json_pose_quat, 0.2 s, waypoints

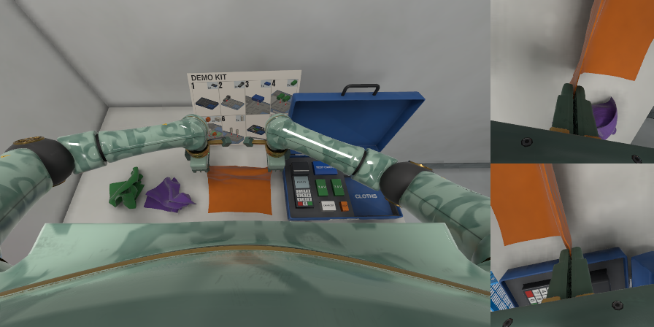R 386 -93 125, 1 -1 -100, 100 2 1, 2. L 383 138 125, 0 0 -100, -100 -2 0, 2. Base. Head 0 63. Camera 84 0 740, 45 0 -89, 0 -100 0
{"right": {"position": [0.386, -0.093, 0.125], "rotation": [0.004, 0.701, 0.713, 0.000], "gripper": 0.002}, "left": {"position": [0.383, 0.138, 0.125], "rotation": [0.002, -0.714, 0.700, 0.000], "gripper": 0.002}, "base": [0.000, 0.000, 0.000], "head": [-0.001, 1.100]}

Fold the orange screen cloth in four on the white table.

{"right": {"position": [0.385, -0.094, 0.124], "rotation": [0.006, 0.702, 0.713, 0.001], "gripper": 0.000}, "left": {"position": [0.383, 0.138, 0.124], "rotation": [0.004, -0.714, 0.700, -0.001], "gripper": 0.000}}
